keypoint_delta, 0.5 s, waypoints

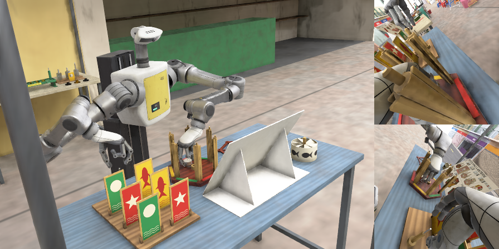R -299 571 1146, 7 100 -1, 95 -6 31, 43, tips 14 22 134, 25 80 135, 6 80 136, -11 44 71. L -48 683 1343, 0 100 0, 71 0 71, 32, tips 14 -24 134, 26 -72 136, 6 -73 136, -11 -41 66. Base. Camera 728, -2 36 93, 100 7 0

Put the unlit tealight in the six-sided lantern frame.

R500500500t500500500i500500500m500500500r500500500 L500506501490501489511500510t501493499i499503499m500504499r500500500 B500500500
